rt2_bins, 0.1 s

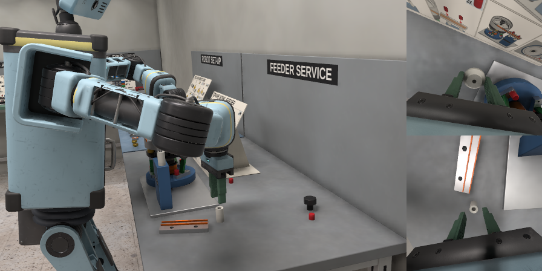R 359 -225 76, -1 0 -100, -15 99 0, 37. L 342 262 79, -1 0 -100, 15 -99 0, 46. Base. Camera 101 -1165 494, 23 94 -24, 97 -25 -6

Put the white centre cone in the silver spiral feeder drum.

0 128 128 128 128 128 128 168 140 120 140 128 128 128 172 128 128 128
